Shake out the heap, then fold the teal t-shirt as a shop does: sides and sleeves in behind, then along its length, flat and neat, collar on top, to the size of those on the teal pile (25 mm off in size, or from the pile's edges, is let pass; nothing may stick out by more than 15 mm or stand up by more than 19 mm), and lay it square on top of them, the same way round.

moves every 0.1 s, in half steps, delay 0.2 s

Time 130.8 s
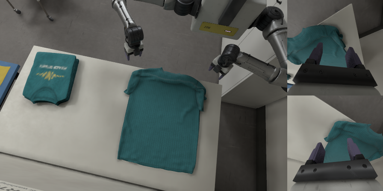C570 R492730397495600497591506540065e470688477 L613730371503600495566494425066e686685339

R498458501510534494500 L506460500511466501504
R498462501509532495500 L506464500510468499500
R500468503507528496500 L504468502510472499500
R501478502506520498500 L501476502506482500500
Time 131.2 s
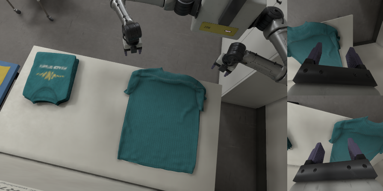C570 R491721398499600505599500516068e469688473 L614721371503600505583500445070e689681340

R500488500504512499505 L501486502503488500500
R500494500
L500498500
R500500500
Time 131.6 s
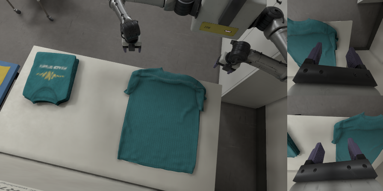C570 R491716398502600510600498500068e469687471 L615716371502600510591502458070e691678340

hold
hold
hold
R496510495500494500497 L502510496500506500500
R492522491499486498494 L504522489500514500497
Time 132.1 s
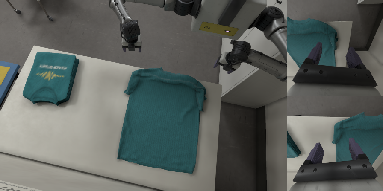C570 R491716398502599510600498499073e469687471 L615716371502599510591502459070e691678340

R487538482499478498500 L509538479498522501507
R485550476497470500492 L511550472497530503504
R482556473497466500500 L512556471497534503500
R481556472496464498500 L509556471497536503505
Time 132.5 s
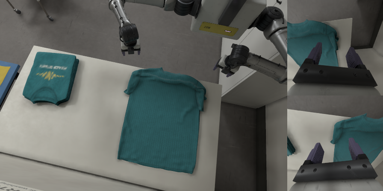C570 R489722395502600509599497512068e469688470 L616722368502600509585503448069e692682340

R481556472496464498497 L509558471497534503500
R481556472496466498495 L511558470497534503500
R481556472497466500500 L512556471498534501500
R482556473496464501500 L511556470497536503495e518526506
